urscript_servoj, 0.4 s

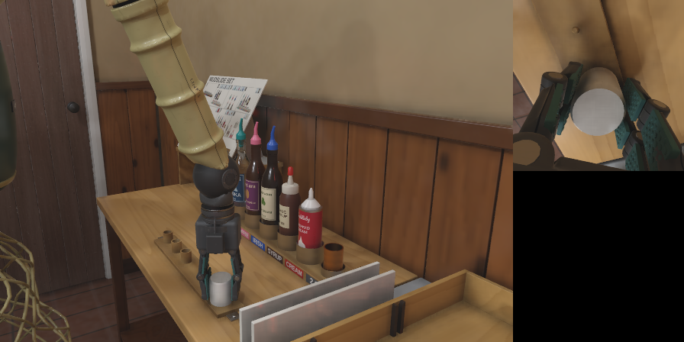R joints 132 43 -8 109 -62 -24 -43, 583 -546 40, 1 -1 -100, 89 -46 1, 45. Torso joints 713. Camera 364 -1266 481, 37 89 -26, 92 -39 -1
servoj([2.3034, 0.7566, -0.1390, 1.9066, -1.0828, -0.4110, -0.7449])
rq_move(152)
set_torso([0.713])

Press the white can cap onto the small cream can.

servoj([2.3686, 0.7596, -0.1482, 1.9213, -1.0580, -0.4586, -0.7692])
rq_move(163)
